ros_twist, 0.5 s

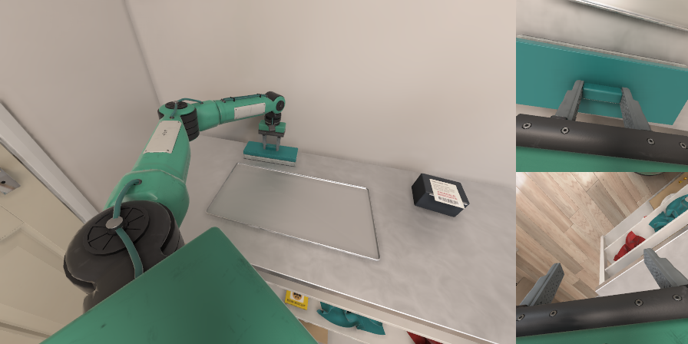R 430 -444 266, 0 0 -100, 0 100 0, 110. L 653 573 58, 0 0 -100, -54 84 0, 49. Base. Head 48 41. Camera 111 63 549, 51 56 -65, 74 -67 0

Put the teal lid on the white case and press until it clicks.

right_twist: {linear: {x: 0.000, y: 0.000, z: 0.000}, angular: {x: 0.00, y: 0.00, z: 0.00}}
right_gripper: {position: 0.110}
left_twist: {linear: {x: 0.000, y: -0.001, z: -0.024}, angular: {x: 0.00, y: 0.00, z: 0.00}}
left_gripper: {position: 0.041}
cmd_vel: {linear: {x: 0.000, y: 0.000}, angular: {z: 0.000}}
head: {pan: 0.00, tilt: 0.00}
